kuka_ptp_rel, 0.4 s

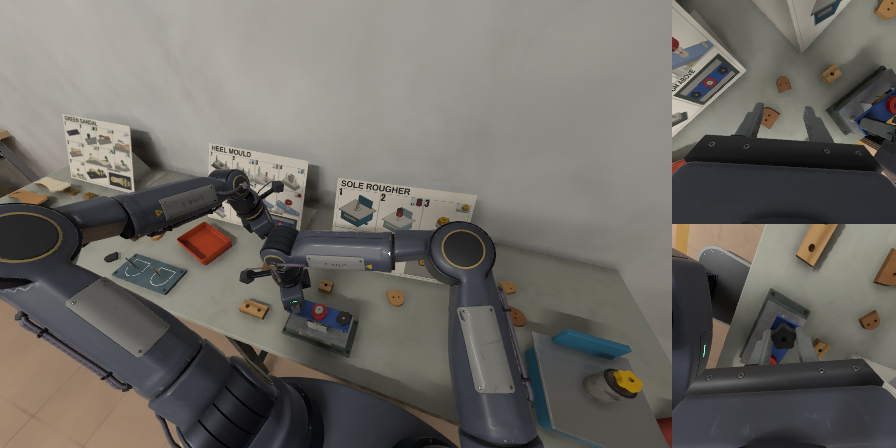R joints -29 73 56 81 118 -81 -26, 306 220 120, 0 0 -100, 84 54 0, 33. L joints 71 26 67 101 148 -57 -43, 456 336 178, 24 -25 -94, -72 -70 0, 58. Torso joints 514. Base. Camera 50 27 710, 67 21 -71, 30 -95 0

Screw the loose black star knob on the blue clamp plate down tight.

R: PTP_REL {A1 -2.76, A2 -3.74, A3 -6.63, A4 0.46, A5 5.70, A6 4.67, A7 44.07}
R: GRIP(0.2)
L: PTP_REL {A1 0.03, A2 -0.05, A3 0.03, A4 0.05, A5 0.03, A6 0.02, A7 0.01}
